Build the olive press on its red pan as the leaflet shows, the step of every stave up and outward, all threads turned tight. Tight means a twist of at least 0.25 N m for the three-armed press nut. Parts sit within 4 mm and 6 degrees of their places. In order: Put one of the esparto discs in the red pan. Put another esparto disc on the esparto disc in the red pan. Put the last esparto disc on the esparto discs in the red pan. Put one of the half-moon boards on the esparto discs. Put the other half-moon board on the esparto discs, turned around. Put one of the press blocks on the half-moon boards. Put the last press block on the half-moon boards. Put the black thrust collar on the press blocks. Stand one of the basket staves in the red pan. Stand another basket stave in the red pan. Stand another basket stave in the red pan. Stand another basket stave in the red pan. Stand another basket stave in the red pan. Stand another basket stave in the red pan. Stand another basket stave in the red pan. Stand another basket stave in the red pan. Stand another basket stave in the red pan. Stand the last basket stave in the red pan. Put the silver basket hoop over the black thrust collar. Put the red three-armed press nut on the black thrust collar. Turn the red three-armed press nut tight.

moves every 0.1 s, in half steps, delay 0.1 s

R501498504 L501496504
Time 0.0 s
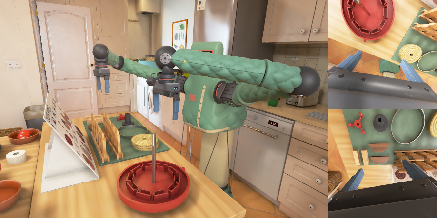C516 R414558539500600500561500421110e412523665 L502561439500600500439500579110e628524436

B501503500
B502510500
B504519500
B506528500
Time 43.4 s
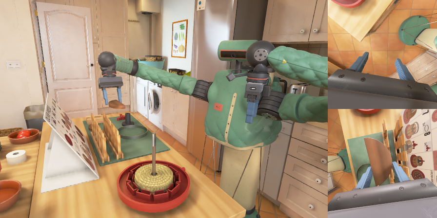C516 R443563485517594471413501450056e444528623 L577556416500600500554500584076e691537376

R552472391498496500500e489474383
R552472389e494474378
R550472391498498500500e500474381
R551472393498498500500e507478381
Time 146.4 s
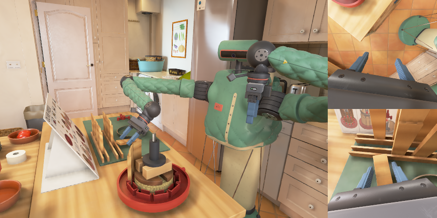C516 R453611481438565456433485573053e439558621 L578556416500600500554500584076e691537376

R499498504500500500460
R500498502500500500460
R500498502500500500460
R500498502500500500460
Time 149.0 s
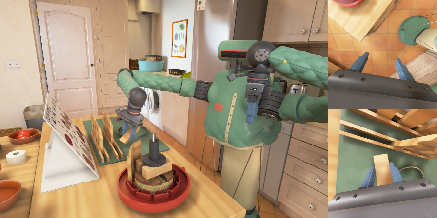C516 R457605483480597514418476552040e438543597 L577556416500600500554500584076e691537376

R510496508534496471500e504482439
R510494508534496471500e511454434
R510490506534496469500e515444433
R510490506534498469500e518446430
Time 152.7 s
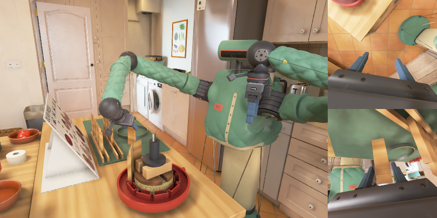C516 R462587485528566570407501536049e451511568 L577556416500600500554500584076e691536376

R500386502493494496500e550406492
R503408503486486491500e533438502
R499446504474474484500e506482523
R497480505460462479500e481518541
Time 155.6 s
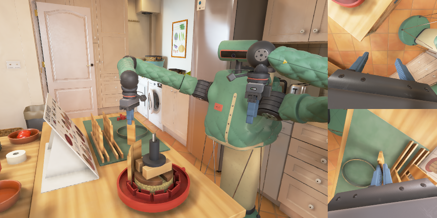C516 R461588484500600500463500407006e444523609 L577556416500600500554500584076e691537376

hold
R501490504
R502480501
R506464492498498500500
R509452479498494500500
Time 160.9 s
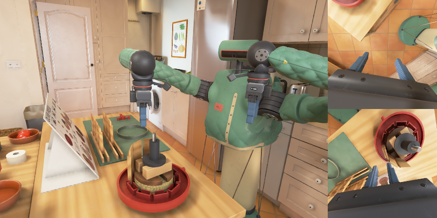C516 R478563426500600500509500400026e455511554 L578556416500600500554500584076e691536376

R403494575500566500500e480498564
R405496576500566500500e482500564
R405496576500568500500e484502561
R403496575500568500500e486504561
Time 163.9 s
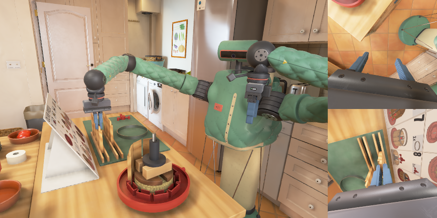C516 R429583463501600500411501454006e445518589 L577556416500600500554500584076e691537376

R500402502e513466487
R502386501e518458481
R512386497500496500500e519460475
R526396488500492502500e519464467
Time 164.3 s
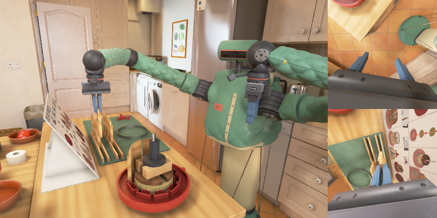C516 R430560462500600500412500453006e449508588 L578556416500600500554500584076e691537376

R547416472500486502500e518468455
R567442462502480501500e518476446
R587454451502474501500e520478436
R598464444501472504500e521480431
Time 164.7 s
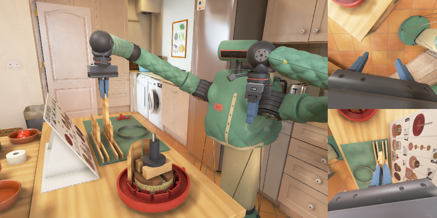C516 R444546453498600501420499441006e454501580 L577556416500600500554500584076e691537376

R602470443501470504500e524482427
R605468442500468502500e526484420
R602468443502470501500e528486419
R601468441502470501500e531486415
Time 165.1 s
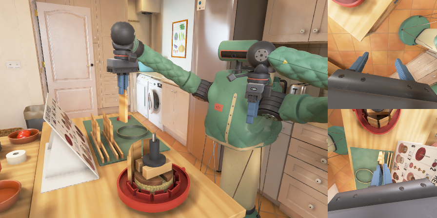C516 R467539440496600502436498423006e460495566 L578556416500600500554500584076e691536376

R599472442502470501500e535488416
R600470443502470501500e539488415
R600474445503470503500e541492414
R591484450501472504500e538498419
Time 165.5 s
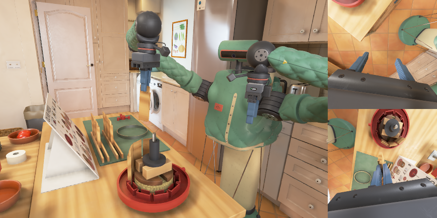C516 R489534426493600503455500411006e468491549 L578556416500600500554500584076e691536376

R571512461500478502500e527510432
R551540471502486500500e512522446
R529576485500492498500e494538458
R512600497500496500500e481548474
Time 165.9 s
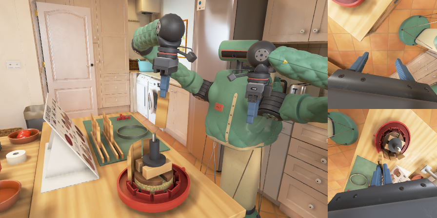C516 R501543419492600503466500406006e471493540 L578556416500600500554500584076e690536376

R503614503e478556476
R501612504e478554478
R503596503e482550477
R503572503e487542480
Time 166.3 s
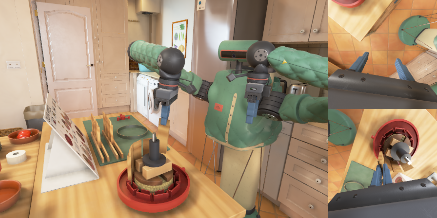C516 R501568419492600503467500405006e466503538 L577556416500600500554500584076e691536376

R501546504e492532483
R499524504e495522487
R499508504e499514486
hold
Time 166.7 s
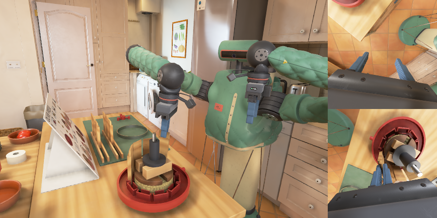C516 R501575419492600503467500406006e465506537 L578556416500600500554500584076e691536376

hold
hold
R502500501
R502504501
R501504504
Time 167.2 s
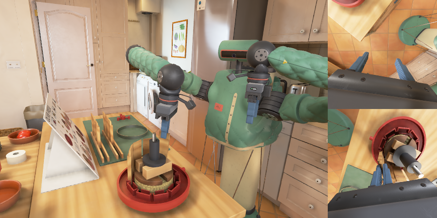C516 R502576419492600503467500406006e465507537 L578556416500600500554500584076e691536376

R501502504
R505500503
R506500501
R504502501
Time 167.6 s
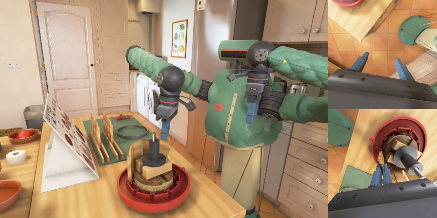C516 R502577419491600503467500406006e465507536 L577556416500600500554500584076e691536376

R500504502497500497500
R495510505496500493500
R489514507495500489500
R489518507495500489500
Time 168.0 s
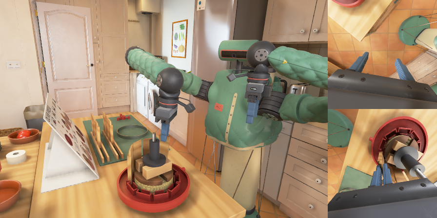C516 R501580419495600502467500406006e462510538 L578556416500600500554500584076e691536376

R491518506496500491500
R495508505499500494500
hold
hold
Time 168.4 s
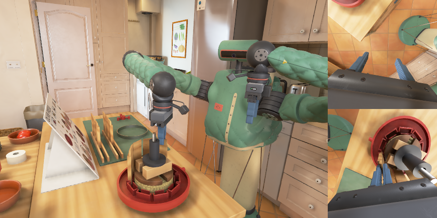C516 R500582419500600500467500405006e460513540 L577556416500600500554500584076e691536376

R501498504500500500520
hold
hold
R500494502
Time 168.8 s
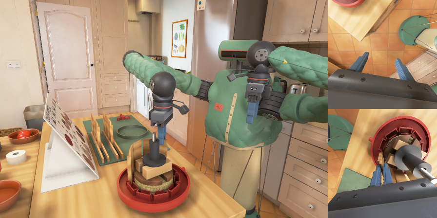C516 R500582420500600500467500406026e460514540 L577556416500600500554500584076e691536376

R500476502
R501454504
R499428506e514474497
R494412510500502500500
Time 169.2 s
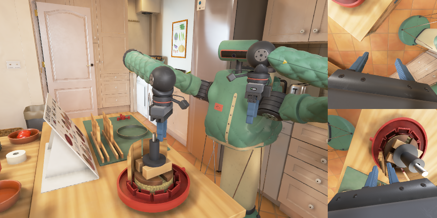C516 R499574420500600500467501406026e461509541 L577556416500600500554500584076e691536376

R481414525500508500500
R463434542500514500500
R441462561498520500500
R424488578500524500500e474500572
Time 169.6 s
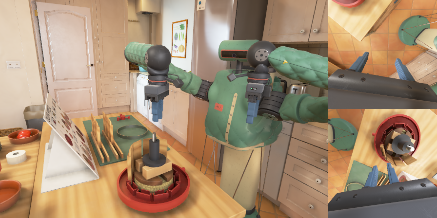C516 R491560428500600500458500409026e459504552 L578556416500600500554500584076e690536376

R416504588500528500500e471504579
R416508590500530500500e470512583
R413512593500530500500e471516585
R413512593500530500500e475520584
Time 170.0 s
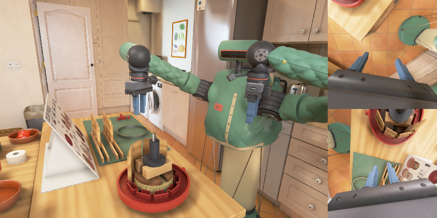C516 R472562447500600500439500421026e453504573 L577556416500600500554500584076e691536376

R413510593500530500500e478520581
R413512593500530502500e482522578
R411512593500532502500e484522580
R413514593500530500500e489522575
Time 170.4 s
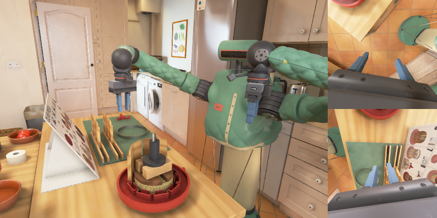C516 R452565467500600499422499438026e449508594 L577556416500600500554500584076e691536376

R419522585500528500500
R433534571500524500500
R451554553502516500500
R469570534502510500500e487536513
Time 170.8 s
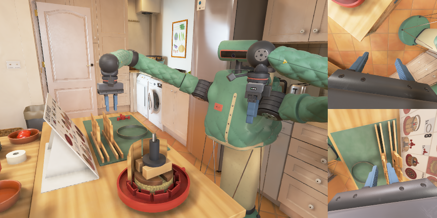C516 R437574482500600499412500452026e446515609 L578556416500600500554500584076e691537376

R486570518e488532501
R496560509e490526492
R501540504
R500516502
